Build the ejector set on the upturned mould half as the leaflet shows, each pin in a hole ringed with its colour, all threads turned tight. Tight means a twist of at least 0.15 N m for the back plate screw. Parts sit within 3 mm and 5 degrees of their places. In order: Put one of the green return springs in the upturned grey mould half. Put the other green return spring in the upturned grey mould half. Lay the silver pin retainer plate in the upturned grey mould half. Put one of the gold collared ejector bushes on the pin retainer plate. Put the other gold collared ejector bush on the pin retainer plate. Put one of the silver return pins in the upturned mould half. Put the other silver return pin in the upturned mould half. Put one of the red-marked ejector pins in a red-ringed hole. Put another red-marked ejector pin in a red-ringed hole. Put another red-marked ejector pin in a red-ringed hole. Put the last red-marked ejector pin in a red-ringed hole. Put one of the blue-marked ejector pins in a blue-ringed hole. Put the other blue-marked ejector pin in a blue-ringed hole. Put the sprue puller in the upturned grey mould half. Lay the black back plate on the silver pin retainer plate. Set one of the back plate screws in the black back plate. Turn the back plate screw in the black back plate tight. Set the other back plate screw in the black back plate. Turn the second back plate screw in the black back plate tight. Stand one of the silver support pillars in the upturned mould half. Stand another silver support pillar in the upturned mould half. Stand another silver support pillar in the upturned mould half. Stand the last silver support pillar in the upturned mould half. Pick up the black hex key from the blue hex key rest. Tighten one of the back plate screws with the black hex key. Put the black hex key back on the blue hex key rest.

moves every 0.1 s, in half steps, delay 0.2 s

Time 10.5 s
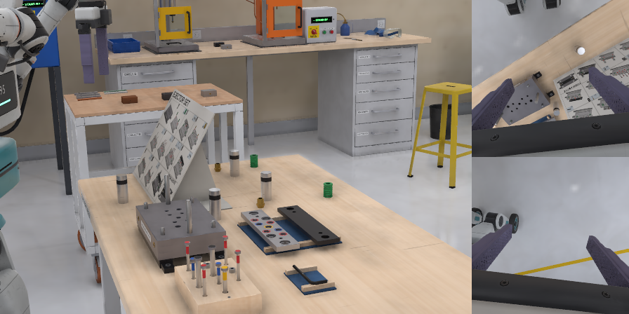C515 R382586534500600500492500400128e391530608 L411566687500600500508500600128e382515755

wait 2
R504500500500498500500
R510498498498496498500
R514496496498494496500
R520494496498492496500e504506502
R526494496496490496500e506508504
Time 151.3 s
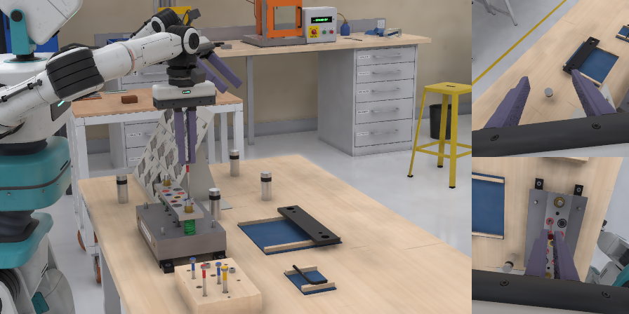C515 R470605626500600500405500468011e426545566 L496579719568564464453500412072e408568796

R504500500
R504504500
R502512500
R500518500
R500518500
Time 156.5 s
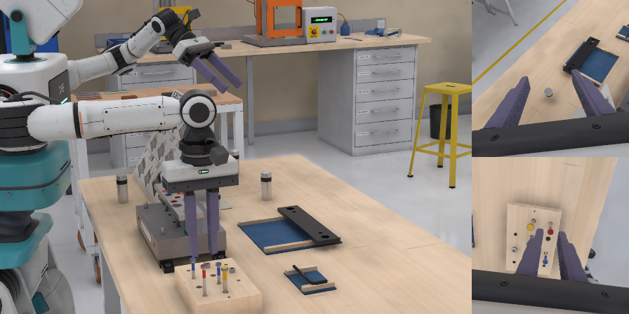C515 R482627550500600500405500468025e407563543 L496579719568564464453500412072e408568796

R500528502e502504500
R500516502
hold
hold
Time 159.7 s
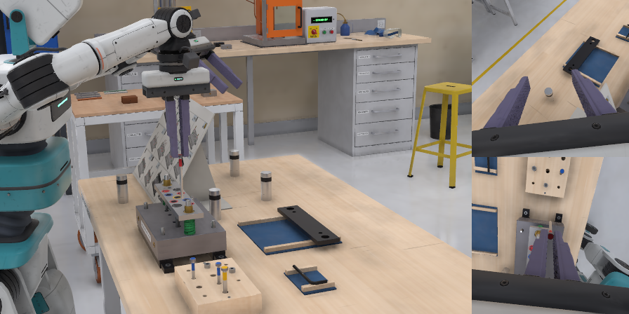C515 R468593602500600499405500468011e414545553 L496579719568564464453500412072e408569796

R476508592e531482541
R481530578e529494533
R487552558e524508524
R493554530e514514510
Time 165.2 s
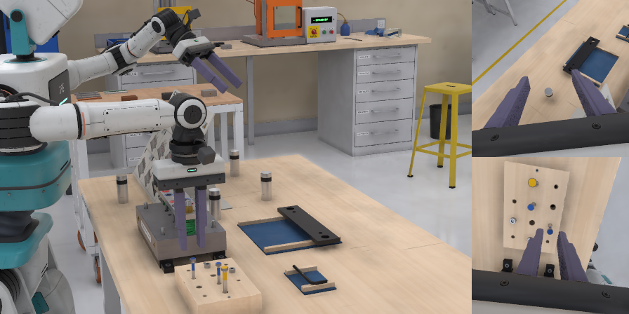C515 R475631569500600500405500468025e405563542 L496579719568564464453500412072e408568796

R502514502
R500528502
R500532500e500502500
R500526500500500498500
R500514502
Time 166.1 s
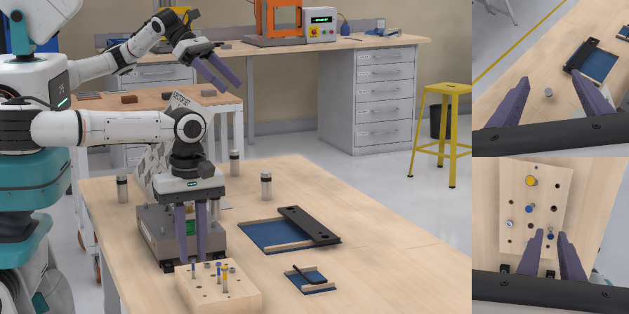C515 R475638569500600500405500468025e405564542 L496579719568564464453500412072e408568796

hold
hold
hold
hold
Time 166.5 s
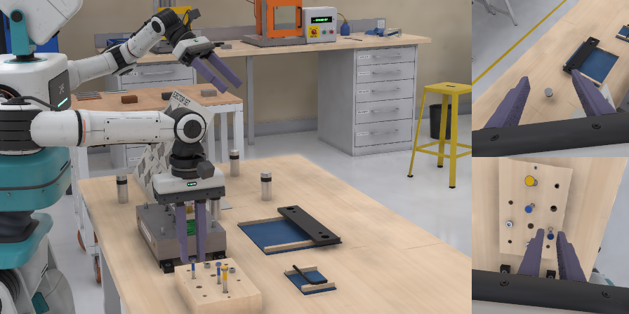C515 R475638569500600500405500469011e405564542 L496579719568564464453500412072e408568796

R500496500
R500476500
R500454500
R500440500
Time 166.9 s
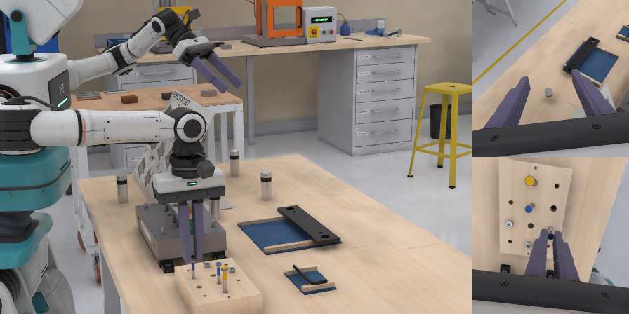C515 R475637569500600500405500469011e405564541 L496579719568564464453500412072e408568796

R500434502
R496426518
R491424540
R485434562e514466516
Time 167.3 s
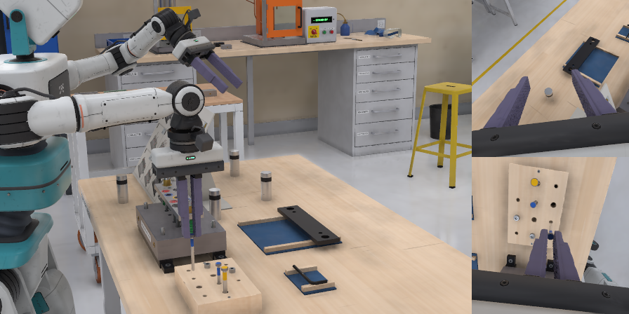C515 R475624569501600500405501469011e405561542 L496579719568564464453500412072e408568796

R479446580
R478452586
R480454588
R480458590
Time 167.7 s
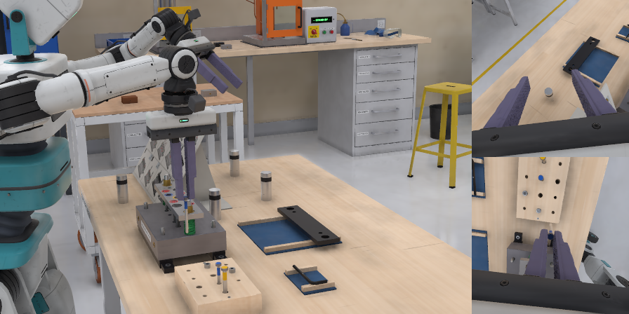C515 R471609584501600500405501469011e407554545 L496579719568564464453500412072e408569796

R478464592
R478470594e531464537
R478476596
R476486598
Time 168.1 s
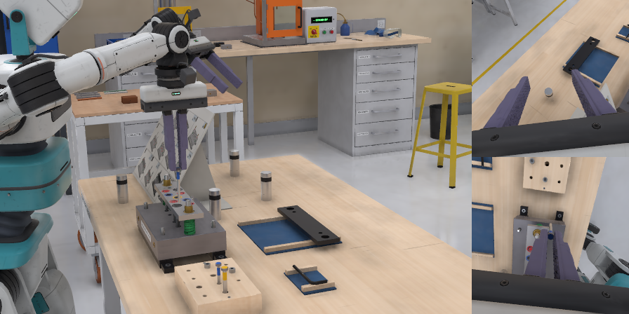C515 R466600605501600500405500469011e413548551 L496579719568564464453500412072e408568796

R476492598
R476498598
R478506596e533476559
R481528582e529486551
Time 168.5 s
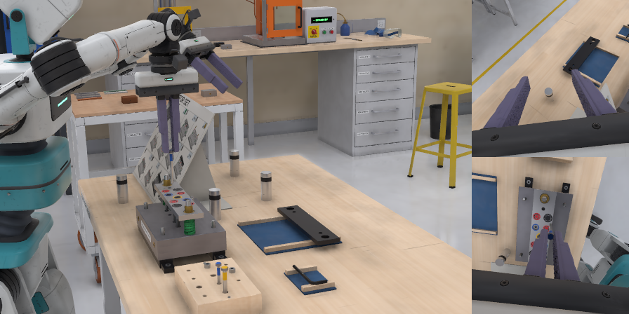C515 R460598629500600500405500469011e423540565 L496579719568564464453500412072e408568796

R485550562
R493554532
R498544510
R500524502
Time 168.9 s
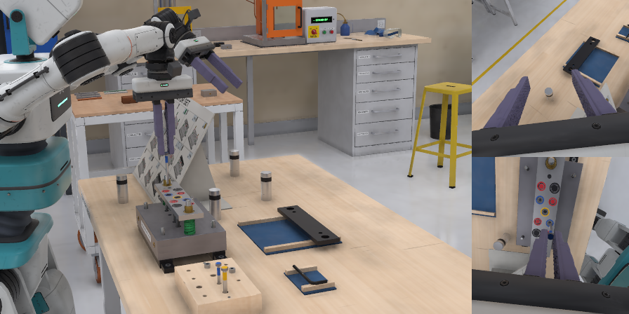C515 R457605643500600500405500469011e428539573 L496579719568564464453500412072e408568796

R500506500500498500500
hold
hold
hold
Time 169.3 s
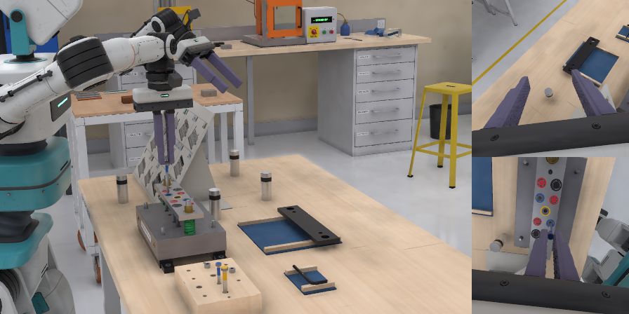C515 R457610644500600500405500468011e430541573 L496579719568564464453500412072e408568796

R502502498
R502508500
R500516500
R500520500
R500522500
R500526500
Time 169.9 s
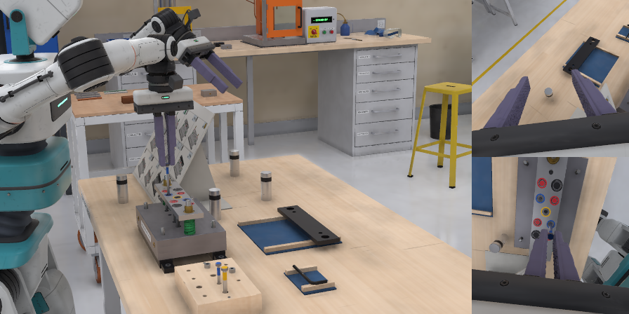C515 R457611643500600500405500468011e430542573 L496579719568564464453500412072e408568796

R500532500
R500536500
R500538500
R500536500e504508502
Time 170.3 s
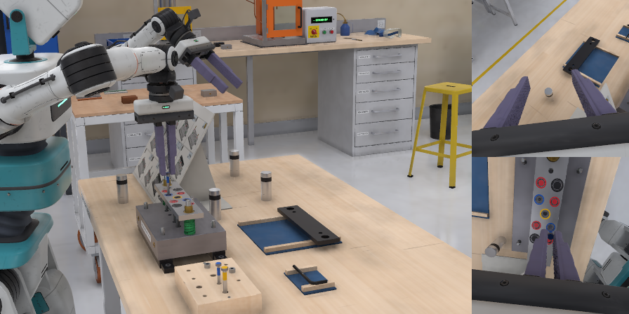C515 R457617643500600500405500468011e431545573 L496579719568564464453500412072e408568796

R500532500
R500526500
R500520500
R500510500
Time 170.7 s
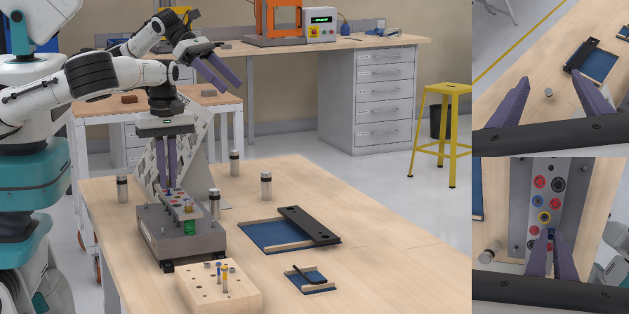C515 R457625643500600500405500468011e432547573 L496579719568564464453500412072e408568796

hold
hold
R500500500500500500510
hold
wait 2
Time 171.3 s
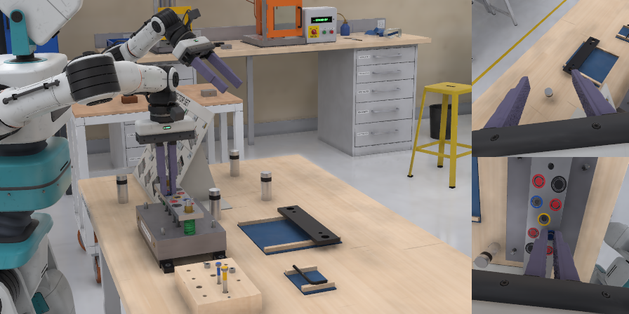C515 R457628643500600500405500468011e433549573 L496579719568564464453500412072e408568796

R500496500
R500476498
R502454492
R511440472
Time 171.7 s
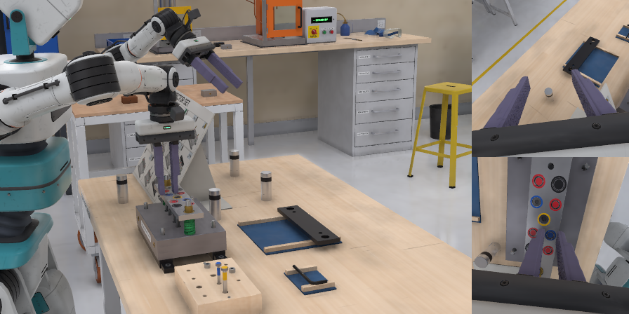C515 R457628643500600500405500468021e433549573 L496579719568564464453500412072e408568796

R519440446500502500503
R529460421
R534486407498500502500
R536500401e465512453
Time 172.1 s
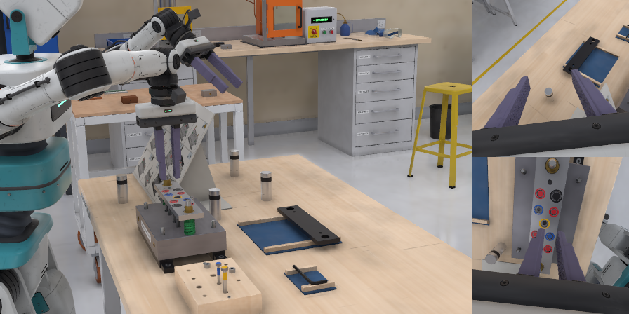C515 R459616637501600500405501468021e428545568 L496579719568564464453500412072e408568796

R536504401
R536504403
R536508403
R538510403
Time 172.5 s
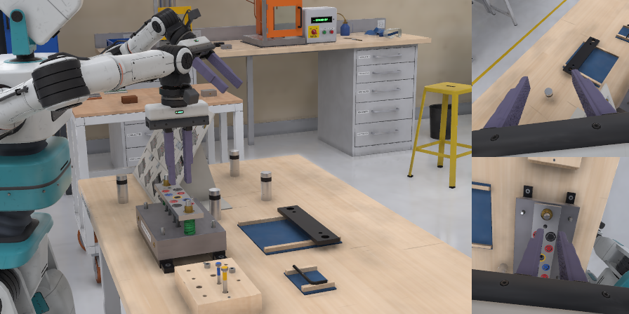C515 R467614616500600500405500468024e421549557 L496579719568564464453500412072e408568796

R538512401
R536516403e482512482
R536518403
R536520405
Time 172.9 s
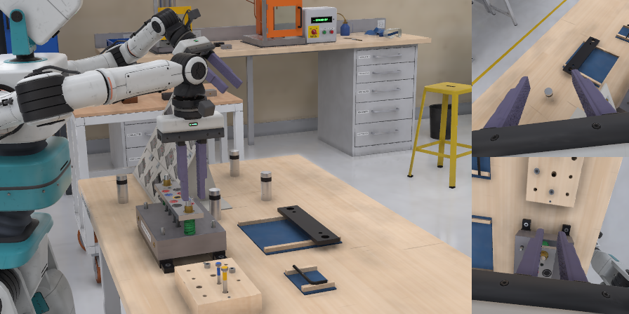C515 R476616594500600500405500468024e415554550 L496579719568564464453500412072e408568796

R534524407
R532534415
R529544427
R517546456
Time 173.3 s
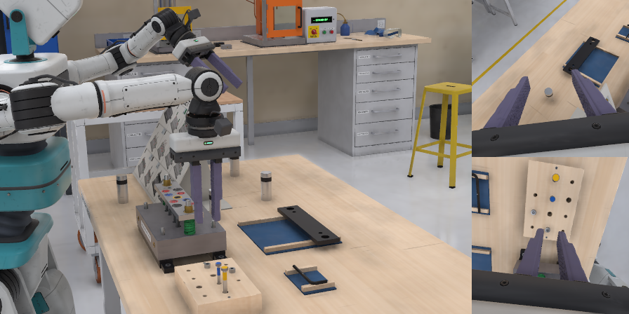C515 R484621573499600500405499468024e413557548 L496579719568564464453500412072e408568796

R506540484
R500522498
R500506500
hold
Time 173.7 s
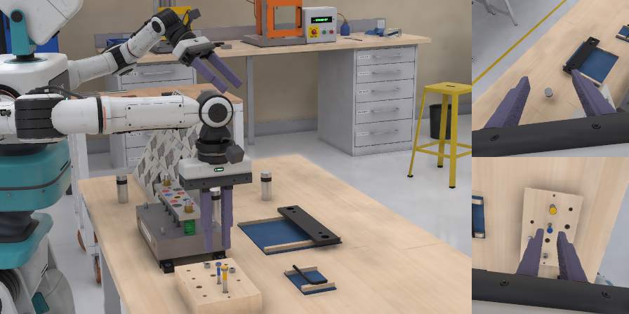C515 R488631562499600500405499468024e414561548 L496579719568564464453500412072e408568796

hold
R502516502
R502530504502500500500
R500532504
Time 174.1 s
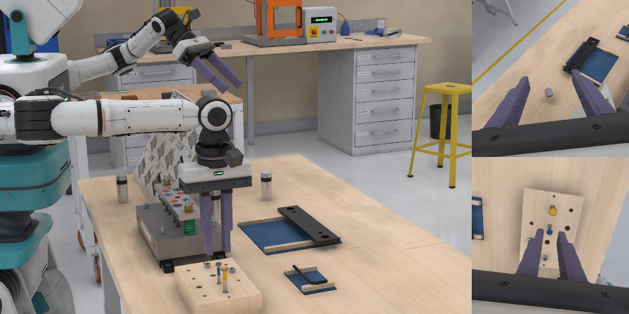C515 R488633562500600499405500468024e414562548 L496579719568564464453500412072e408568796

R500526502e500502500
R500516500
hold
hold
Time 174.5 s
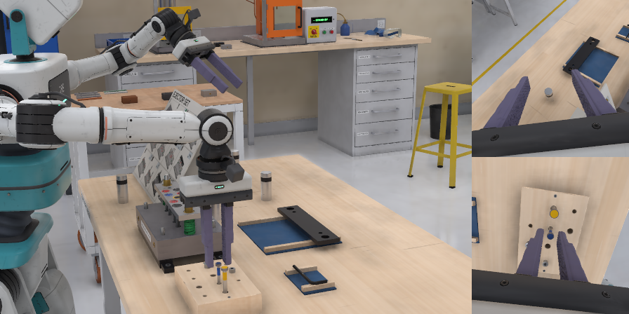C515 R488638563500600500405500468024e415563548 L496579719568564464453500412072e408568796

R500500500500500500477
hold
hold
hold
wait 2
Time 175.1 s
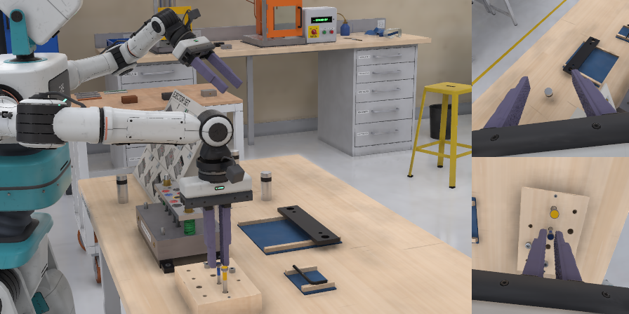C515 R488638563500600500405500468011e415563548 L496579719568564464453500412072e408568796

R500496500
R500478500
R500456500
R500442500
R500434504
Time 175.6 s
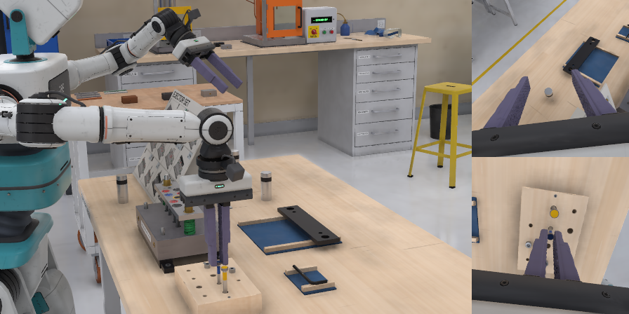C515 R488636563500600500405500468011e415563548 L496579719568564464453500412072e408568796

R494428516
R491424534
R485432556
R479444576e500470510
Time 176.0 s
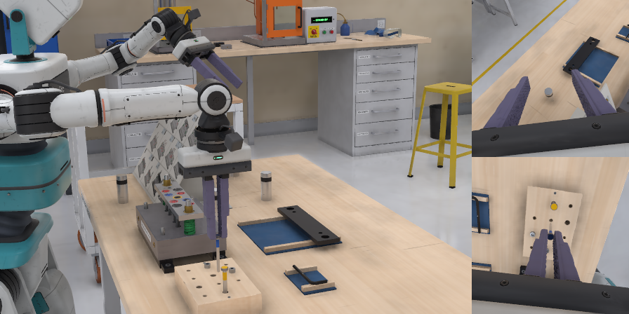C515 R487622564500600500405500468011e414558548 L496579719568564464453500412072e408568796

R477450582e504468514
R476454584
R476458586
R476462588
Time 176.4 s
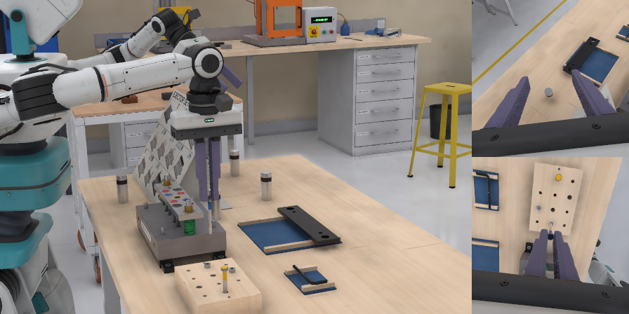C515 R483608579500600500405500469011e415551551 L496579719568564464453500412072e408568796

R476468592
R476476594
R474484594e519474532
R474492594
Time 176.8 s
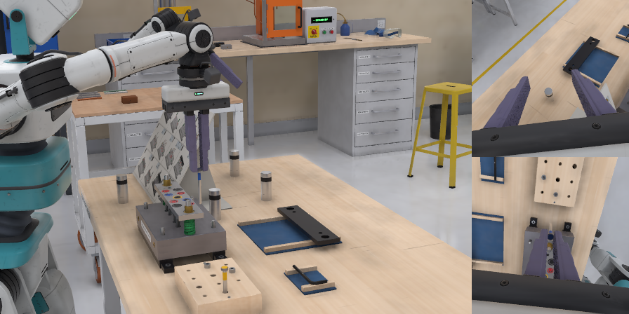C515 R477600599500600500405500468011e418546556 L496579719568564464453500412072e408568796

R474500594
R476508592
R479530578
R483552558
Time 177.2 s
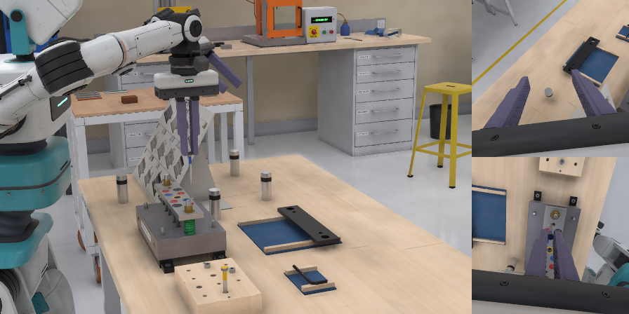C515 R471598623500600500405500469011e425541566 L496579719568564464453500412072e408568796

R491552530e512510510
R498540510
R500522502
hold
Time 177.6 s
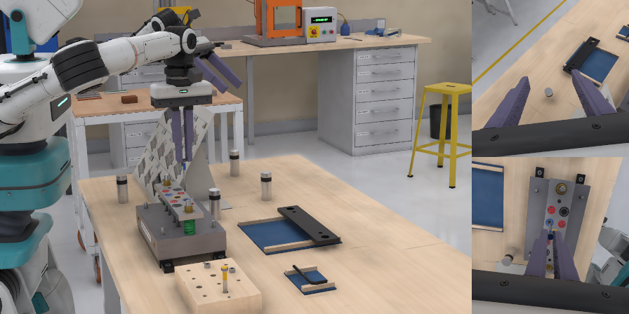C515 R468608634500600500405500468011e428543570 L496579719568564464453500412072e408568796

hold
hold
R502500498
R504500498
R502508498
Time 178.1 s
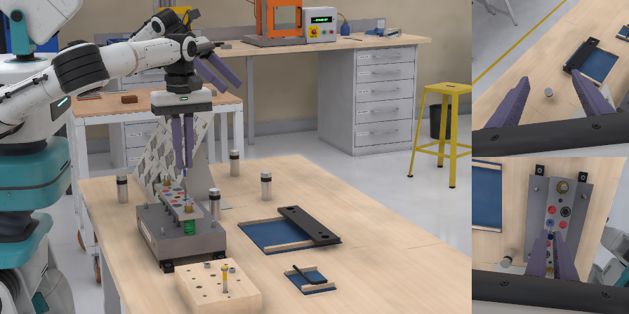C515 R468610634500600500405500468011e428543570 L496579719568564464453500412072e408568796

R500516500
R500520500
R500520500
R500526500
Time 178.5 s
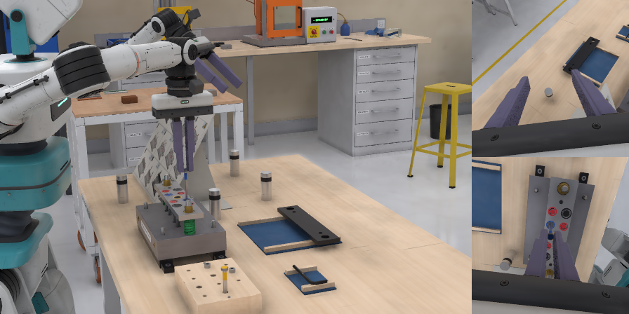C515 R468612633500600500405500468011e429544569 L496579719568564464453500412072e408568796

R500532500
R500536500
R500538500
R500536500
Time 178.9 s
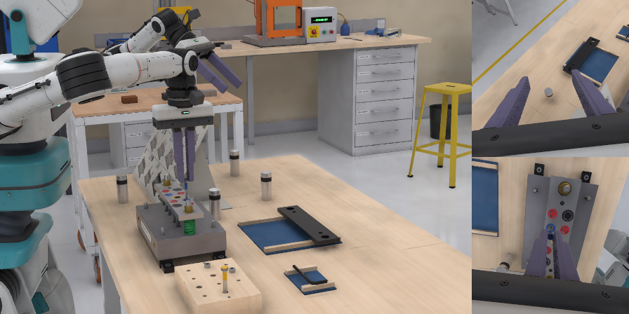C515 R468618633500600500405500468011e430547569 L496579719568564464453500412072e408568796

R500530500
R500524500
R500520500
R500512500
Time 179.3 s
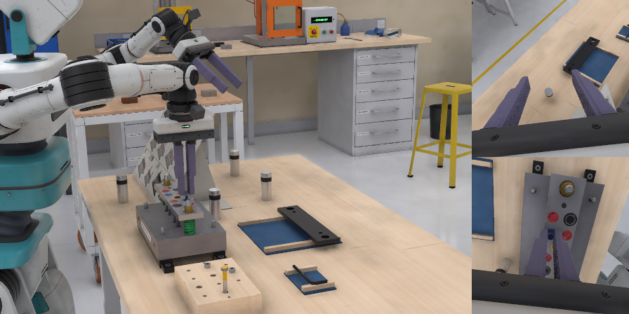C515 R468626633500600500405500468011e431550569 L496579719568564464453500412072e408568796

hold
hold
R500498500500500500510
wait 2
R500500500
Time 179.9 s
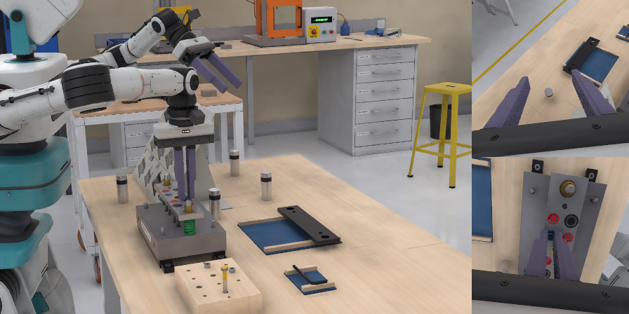C515 R468628633500600500405500468011e431552568 L496579719568564464453500412072e408568796

hold
hold
R500496500
R500478500e494484500
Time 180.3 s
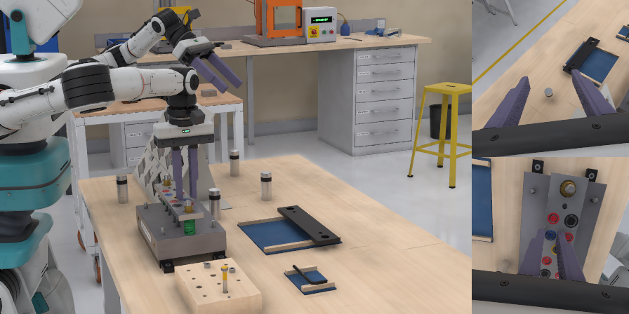C515 R468628633500600500405500468021e431552568 L496579719568564464453500412072e408568796

R502456494
R508440474
R515438448500500500503
R521460424
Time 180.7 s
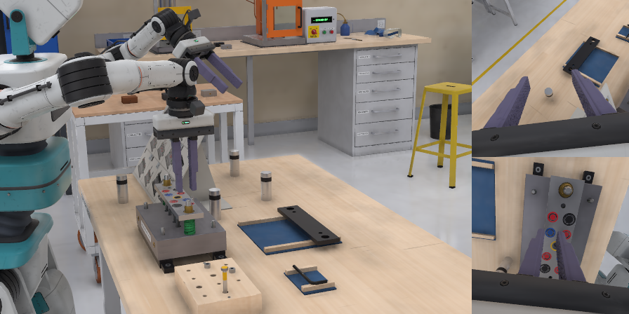C515 R469619631500600500405500468021e429548567 L496579719568564464453500412072e408568796

R524484410500500500504
R526498402e465510457
R528502399498500500506
R528504403
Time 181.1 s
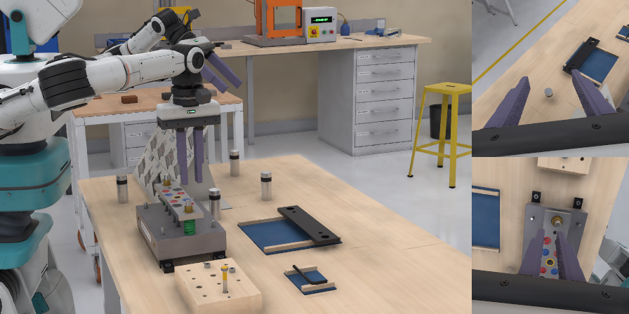C515 R473614615500600501405500468024e424549560 L496579719568564464453500412072e408568796

R526508404
R526508402
R526510402
R528512403
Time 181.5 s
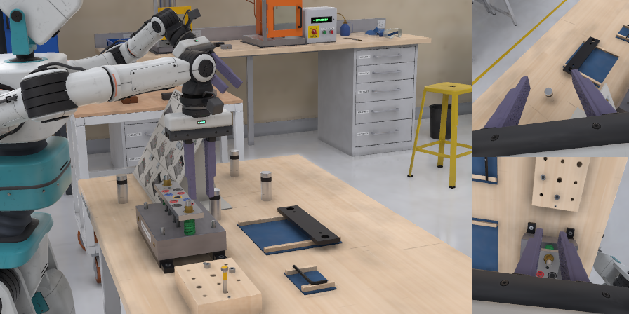C515 R480615593500600500405500468027e417552553 L496579719568564464453500412072e408568796

R528514403e488508490
R526516404e494506494
R526518406e500510498
R524530416
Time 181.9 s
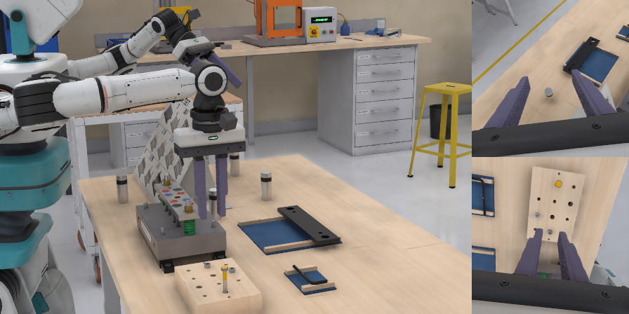C515 R486618571500600501405500468027e414555549 L496579719568564464453500412072e408568796

R521542432
R513544458
R504538484
R500522498
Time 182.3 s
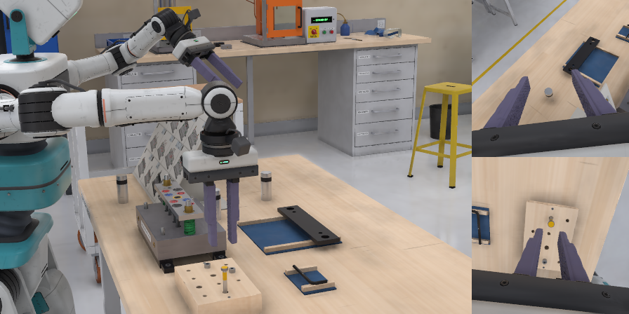C515 R491625554499600500405500468027e416559549 L496579719568564464453500412072e408568796

R500508500
R502500500500500498500
hold
R500502500
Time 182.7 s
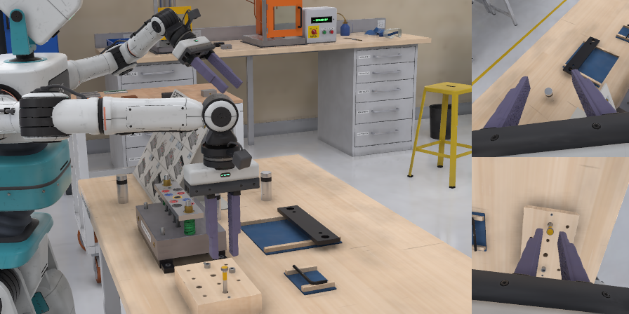C515 R491629553500600500405500468027e416561549 L496579719568564464453500412072e408568796

R500514502
R500528502
R498532502
R500526502
